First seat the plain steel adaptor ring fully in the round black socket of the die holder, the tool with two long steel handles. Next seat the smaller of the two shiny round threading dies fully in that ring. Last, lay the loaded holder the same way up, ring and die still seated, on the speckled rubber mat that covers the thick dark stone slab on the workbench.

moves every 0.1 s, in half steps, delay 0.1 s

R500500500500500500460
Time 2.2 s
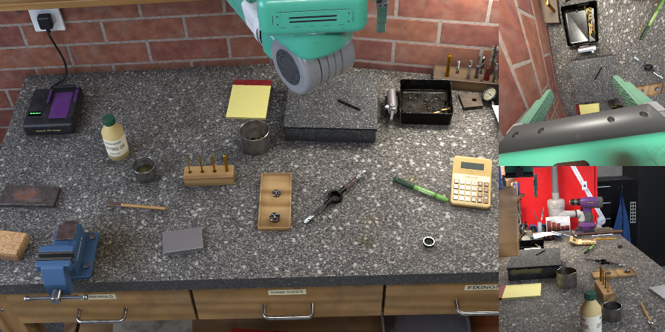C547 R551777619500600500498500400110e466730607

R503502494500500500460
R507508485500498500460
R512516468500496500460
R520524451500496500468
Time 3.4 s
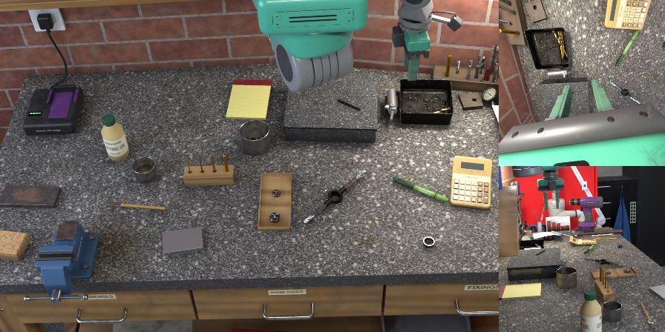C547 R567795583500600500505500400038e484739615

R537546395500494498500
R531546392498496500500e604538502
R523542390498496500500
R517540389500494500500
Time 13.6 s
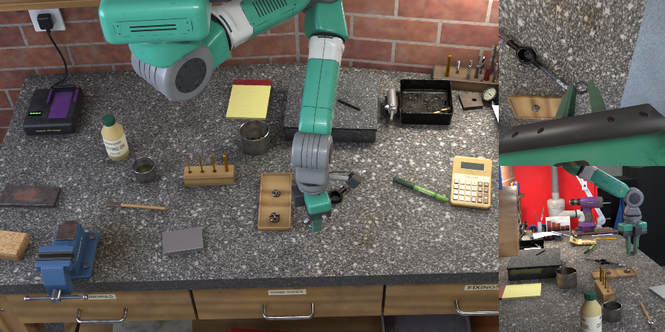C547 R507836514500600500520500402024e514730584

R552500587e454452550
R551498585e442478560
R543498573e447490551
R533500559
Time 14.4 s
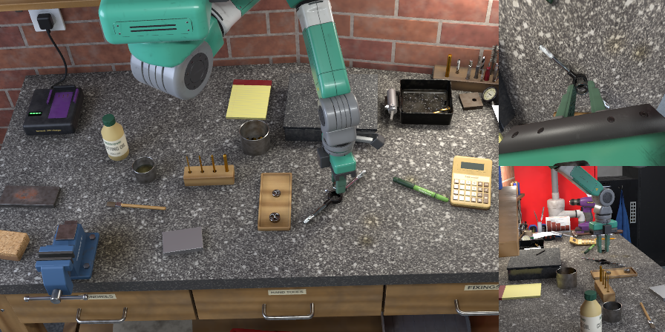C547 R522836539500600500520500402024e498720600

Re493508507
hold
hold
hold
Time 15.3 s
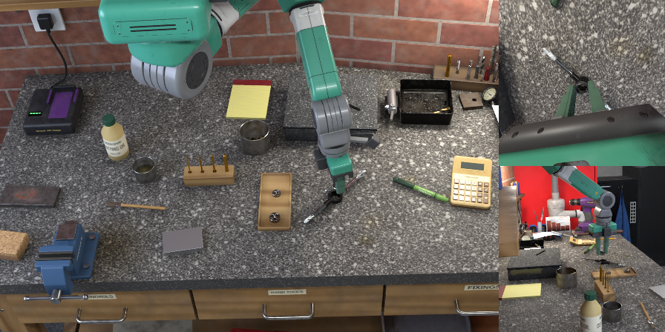C547 R522838540510599502520500402024e495725603

R491520496506500471500
R493516497505500474500
R496514497
R498512500501500494500
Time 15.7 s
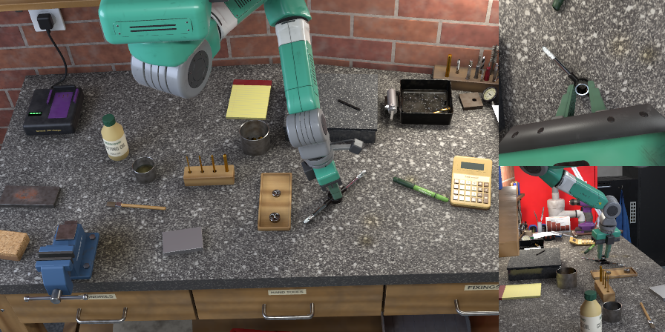C547 R520842540528596506520500402024e490735606

R500508500
R498506500
R498502500500500502500
R496504499499500504500
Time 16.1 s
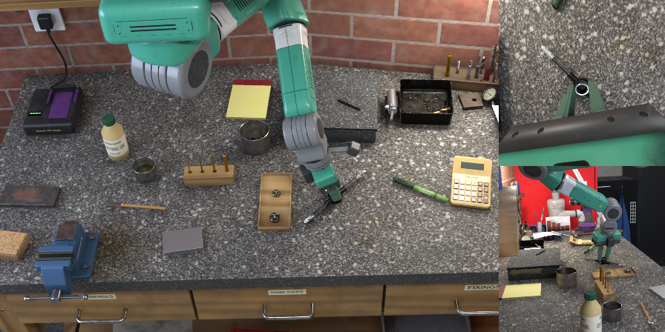C547 R520843540529596507520501402024e489738606

R496504499498500512500e514484492
R496502499497500518500
R500502500495500524500
R500502502495500527500e514478490
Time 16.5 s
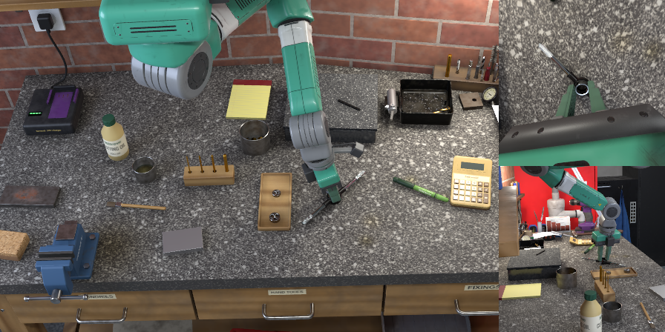C547 R519844540520598505520501402024e491736605

R502504500494500529500e510494492
R502504500495500527500
R502504498497500518500
R502504500498500508500
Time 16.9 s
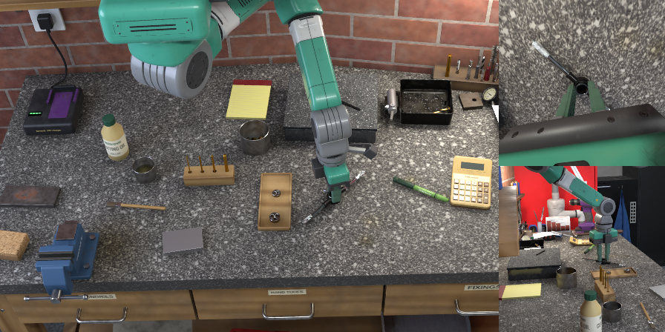C547 R519845540501600501520500402024e494733604

R500506500
R500508500
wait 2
R500500500
R500488500
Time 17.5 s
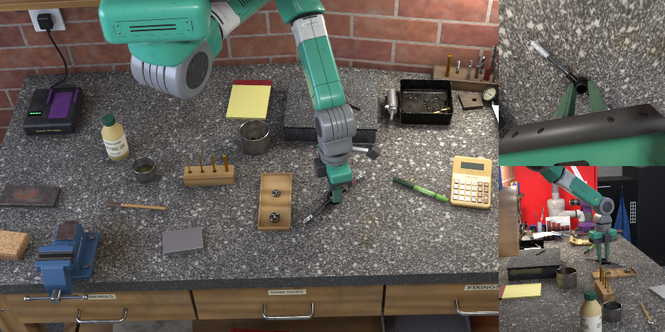C547 R519845540500600500520500402024e495732603

R504466501
R508452502
R512460502
R514476503
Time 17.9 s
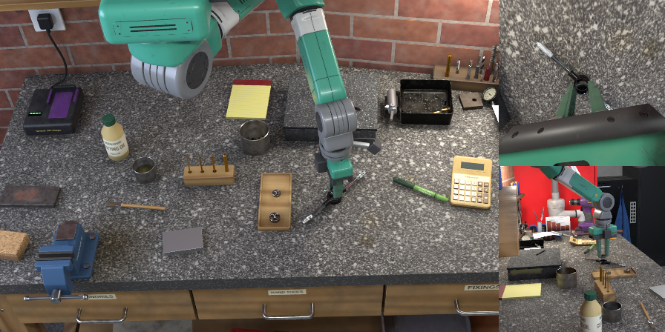C547 R520839540500600501520501402024e494728604

R514488503
R510496502
R504500501
hold
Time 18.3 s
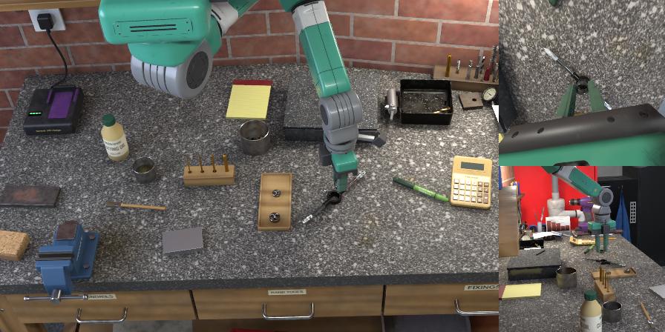C547 R522836540500600500520500402024e494726603

hold
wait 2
R494510499502500488500
R490518498505500476500
R484522497506500469500
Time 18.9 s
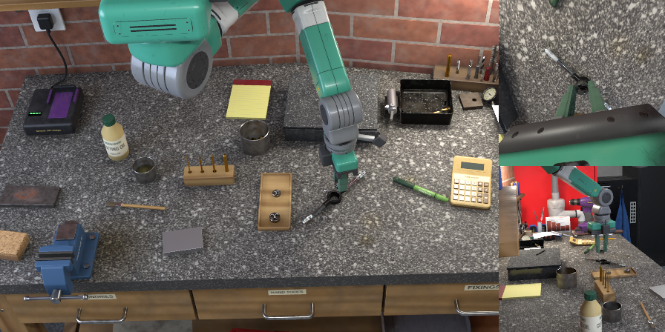C547 R523836540500600501520500402024e494726604

R489522496506500469500e481546513
R491520496506500471500e482548511
R493516497505500476500e484544507
R494514499503500486500
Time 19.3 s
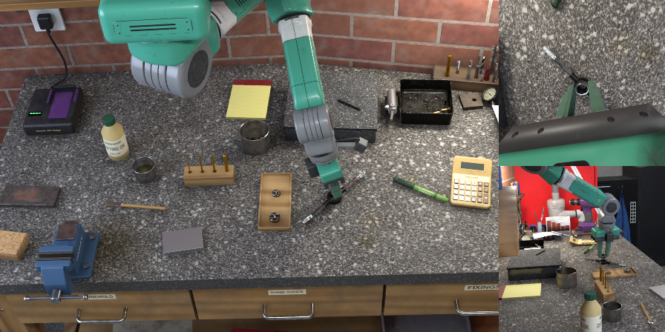C547 R520840540520598505520500402024e490735606

R498510500
R500508500500500498500
R500506500
R498504500500500502500
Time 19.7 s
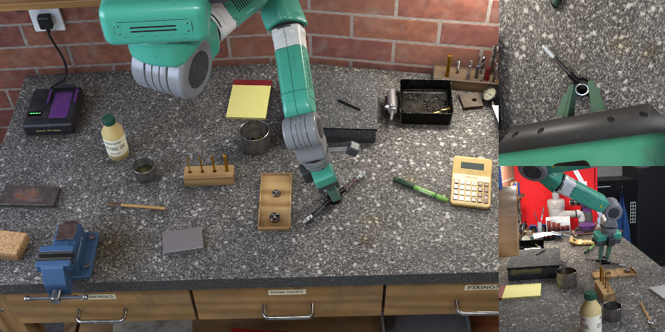C547 R519843539529596506520500402024e488740607

R496502499499500506500
R496502499498500512500
R498502500497500518500
R500504500495500524500
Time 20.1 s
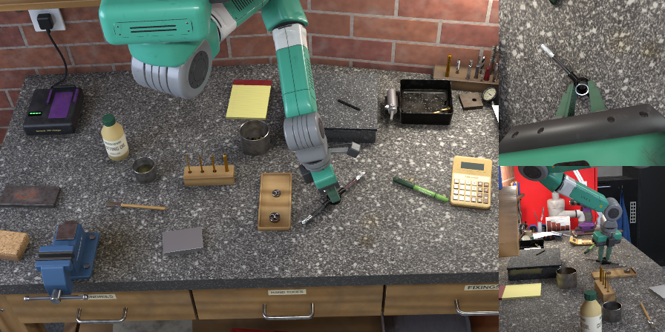C547 R519844539525597506520501402024e489739607

R500502500495500527500
R500504500494500529500
R502502500495500527500e519486485
R502504500497500518500e502504498
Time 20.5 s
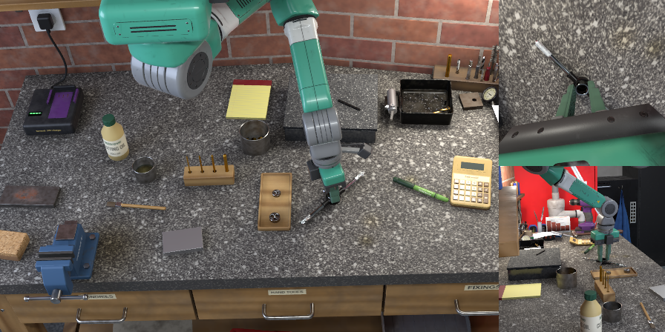C547 R518844539508600502520501402024e493734604

hold
R500506500e493514505
R500508500e496516501
hold
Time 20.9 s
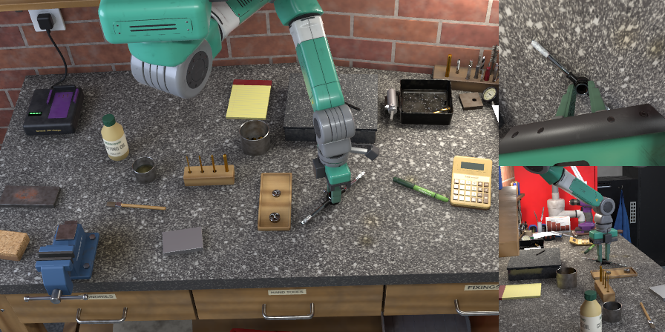C547 R519845539500600500520500402024e493734604

hold
hold
R500498500
R500486500
R504466501
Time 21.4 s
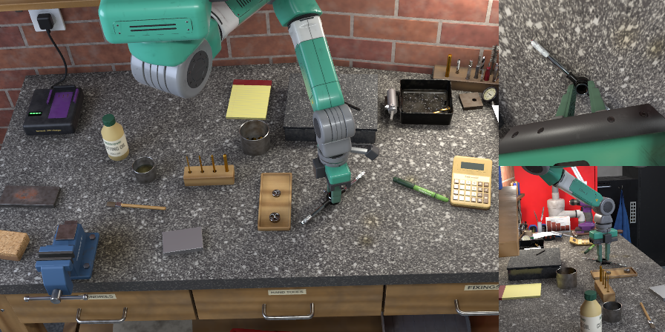C547 R519845539500600500520500402024e493735604

R508454502
R512460500
R514476503
R514488503
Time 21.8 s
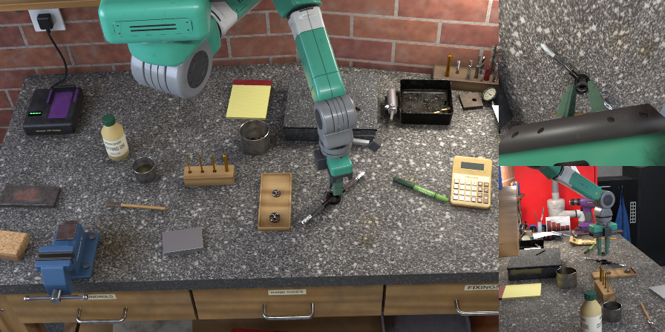C547 R520837540500600501520501402024e492730605

R509496504e505488497
hold
hold
hold
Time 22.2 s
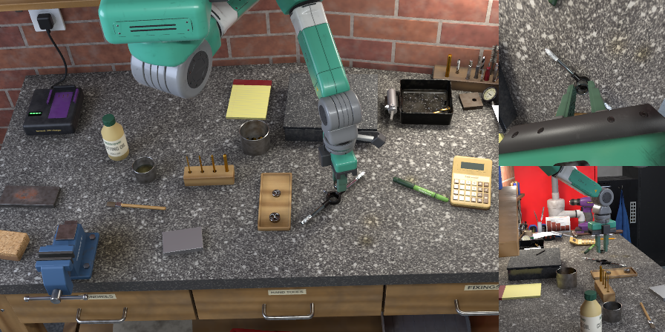C547 R522836540500600501520500402024e493727604

hold
hold
R496510497502500488500
R491518496504500478500
R485524495506500471500
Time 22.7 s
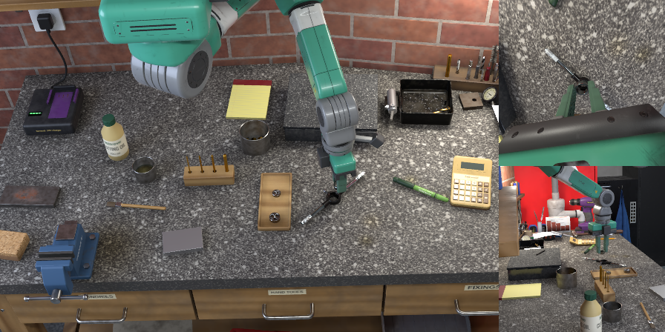C547 R522837540505600502520501402024e492728605

R488522498506500467500
R489520496506500471500
R493516497503500476500
R496512499503500486500
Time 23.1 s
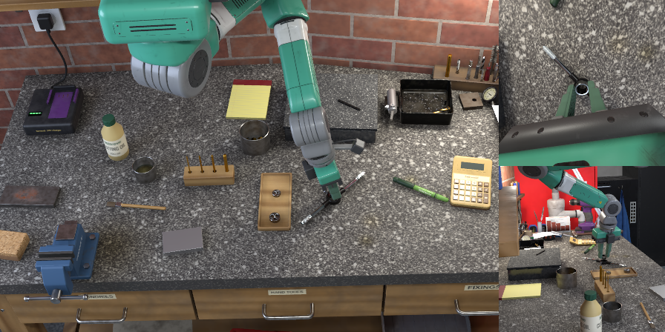C547 R519841539524597505520501402024e488738607

R498512502
R500508500500500498500
R500506500
R498504500500500502500
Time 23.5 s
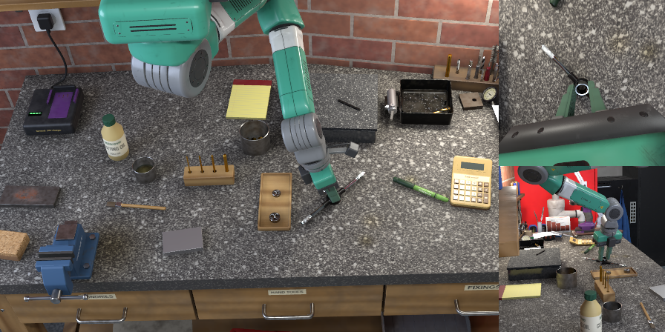C547 R519843539529596506520500402024e486742608

R496504499499500504500
R496502499498500512500e516482493
R498502500497500518500
R502502500495500524500
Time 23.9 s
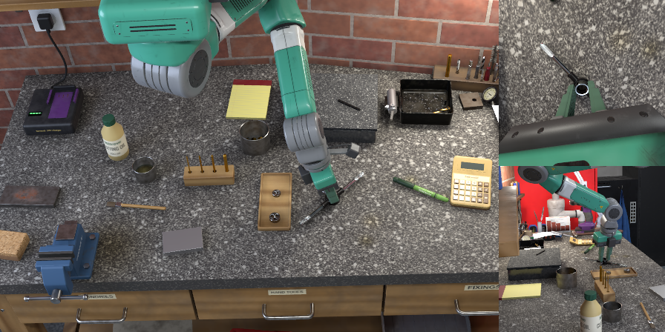C547 R518844539524597505520500402024e487741607

R500502500495500527500
R502504500494500529500
R502504498495500527500
R502504500497500518500
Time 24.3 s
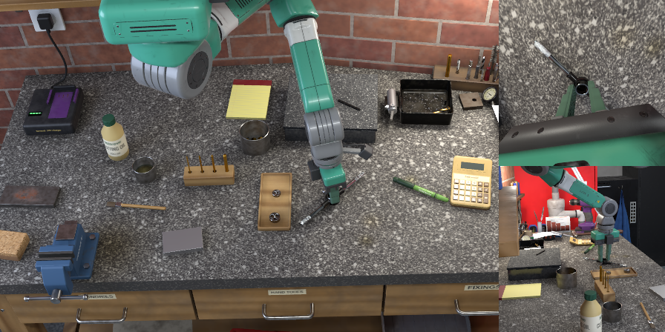C547 R518845539506600501520500402024e492736605

R500504500498500508500
R500506500
R500508500
hold
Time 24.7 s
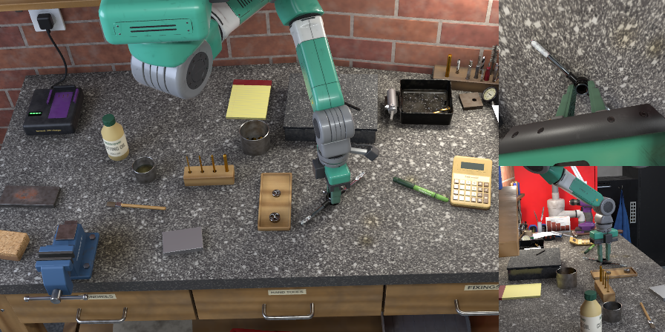C547 R519845539500600500520500402024e494734604

hold
R500500500
R500488500
R502466500e502470500
R506452501
R512458502
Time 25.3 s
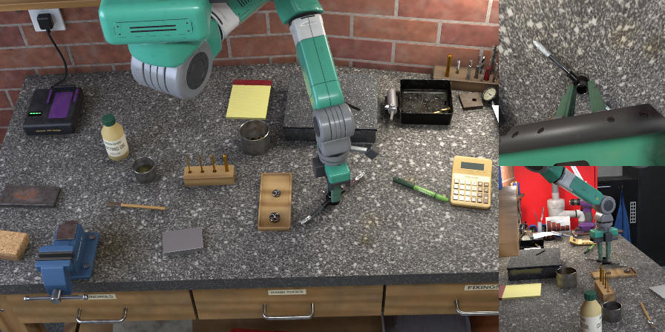C547 R519842539500600500520500402024e494732604

R516476503
R514490503
R510496502
hold
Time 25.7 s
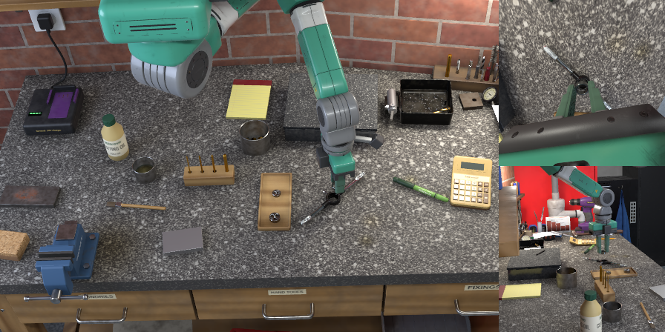C547 R521836539500600500520500402024e494726604

hold
hold
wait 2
R496510501502500488500
R492518500505500476500
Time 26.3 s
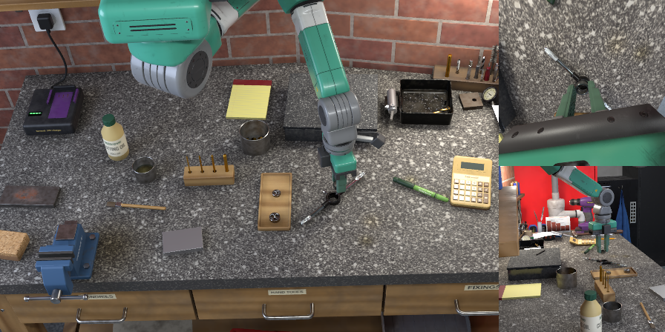C547 R522836540501600500520500402024e494726604

R488522498506500471500
R489520496506500469500e481544513
R490520498506500471500e482548509
R492516498505500476500
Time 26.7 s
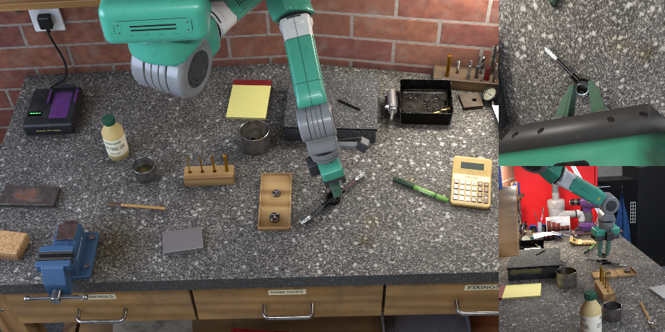C547 R520840539520598505520500402024e490733606

R496514497503500486500
R498510498
R500508500
R500506500
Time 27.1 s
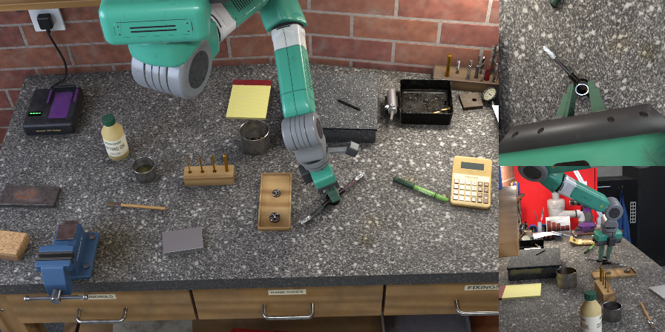C547 R519843539529596506520500402024e488740607

R498504500
R496502499499500504500
R496502499498500512500
R498502500497500518500
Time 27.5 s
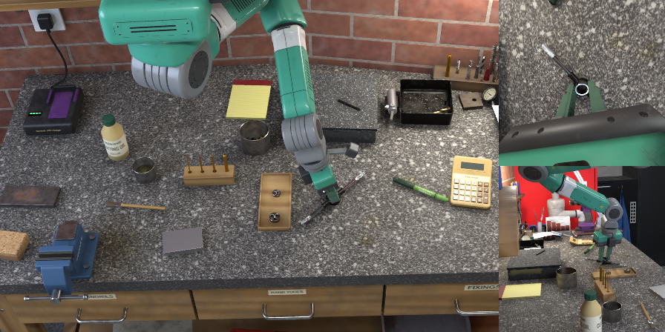C547 R518844539527596506520500402024e488740607

R500504500495500524500
R500504502495500527500e528466483
R500504500494500529500
R502502500495500527500
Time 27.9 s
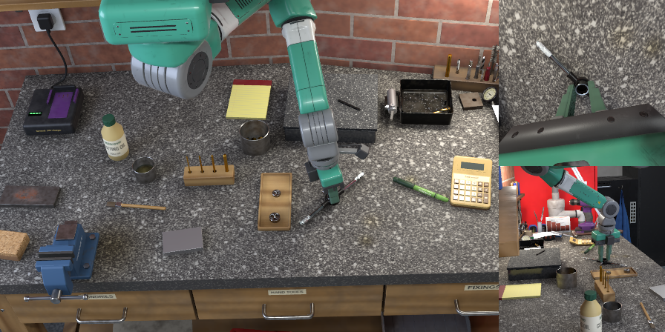C547 R518844539511599503520501402024e492735605

R502504500497500518500
R502504500498500508500
hold
R498504500
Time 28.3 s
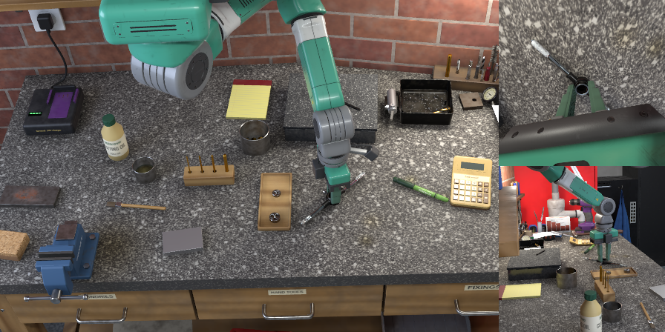C547 R518845539500600500520500402024e495732603

hold
hold
R500500500
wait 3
R500500500500500500510
R500500500500500500508
hold
hold
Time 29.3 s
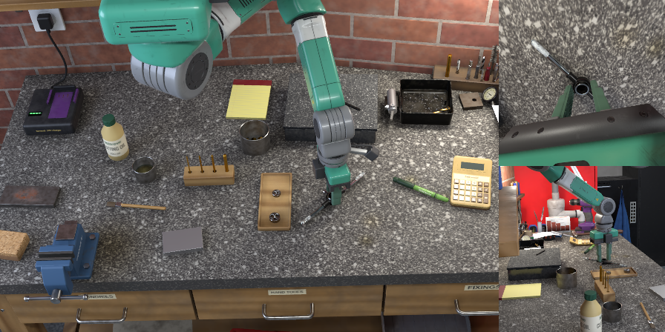C547 R519845539500600500520500402032e495732603

R500498500
R500494500
R500488500
R500476500
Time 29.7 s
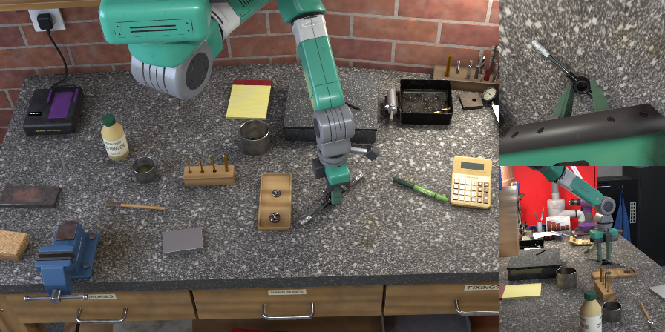C547 R518844539500600500520500402032e495732603

R500470500
R500472500
R500482500
hold
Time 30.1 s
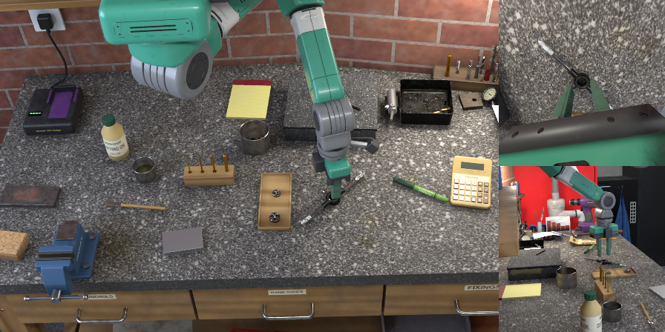C547 R518839539500600500520500402032e494728603

hold
hold
B497500500
B487500500
B472500500
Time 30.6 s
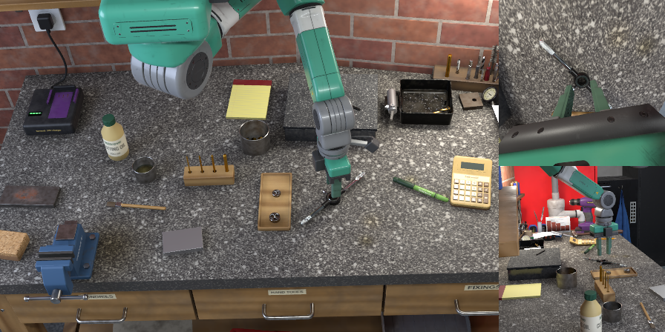C547 R518838539500600500520500402032e494727603

B456500500
B447500500
B444500500
B448499500
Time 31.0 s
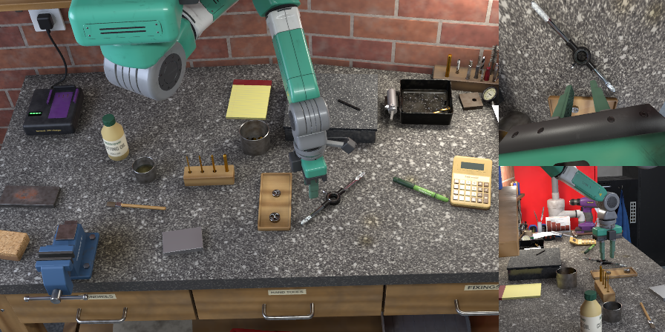C547 R503838539500600500520500402032e479727604

B459499499
B475500499
hold
hold
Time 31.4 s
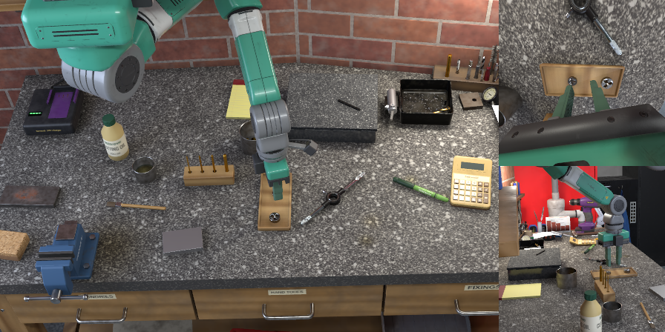C547 R484838539500600500520500402032e461727604

hold
hold
hold
hold
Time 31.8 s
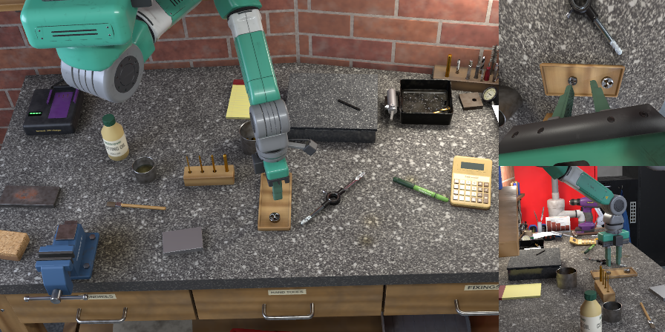C547 R485838539500600500520500402032e461727604

R501498506
R499498514
R500498520
R498500520
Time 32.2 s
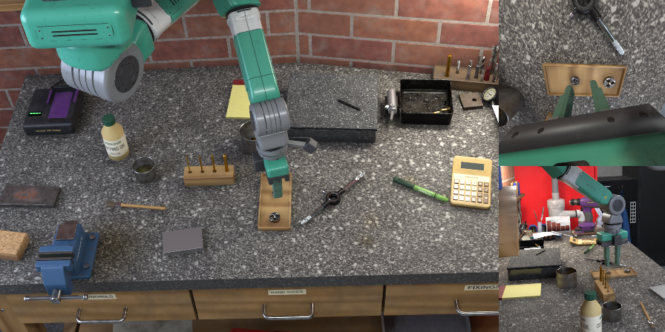C547 R485838541500600500520500402032e460726604

R501500515
R500500508
hold
hold
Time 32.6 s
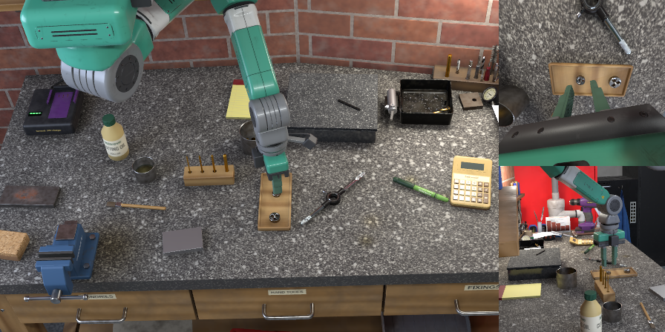C547 R485838544500600500520500402032e458725606

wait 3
R500510500
R500520502
R500528502
R500528502
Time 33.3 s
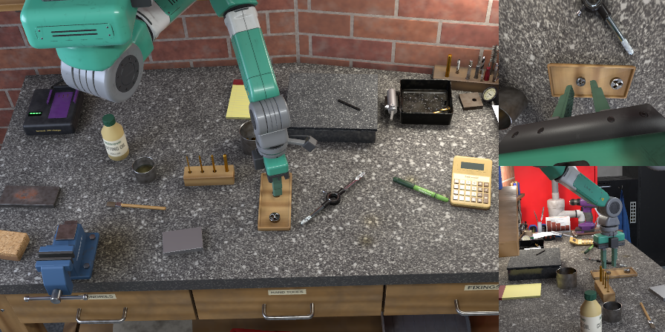C547 R485840544500600500520500402032e458727606

R500524500
R500518500
R500512502
R500508500
